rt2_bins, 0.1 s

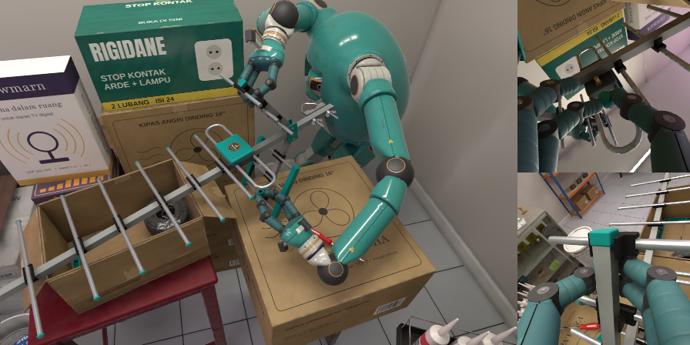R 473 418 416, 52 73 -45, 64 -68 -36, 0, tips 0 -3 141, 12 4 145, -12 4 145. L 470 538 204, 51 -80 32, 73 60 33, 19, tips 0 16 147, 12 -33 147, -12 -8 143. Camera 611 1052 865, -16 -66 -73, -97 24 0

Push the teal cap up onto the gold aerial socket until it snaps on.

0 128 128 128 128 128 128 198 128 124 129 128 130 129 128 130 129 128 128 128 128 128 128 246 128 128 128 128 128 128 128 128 128
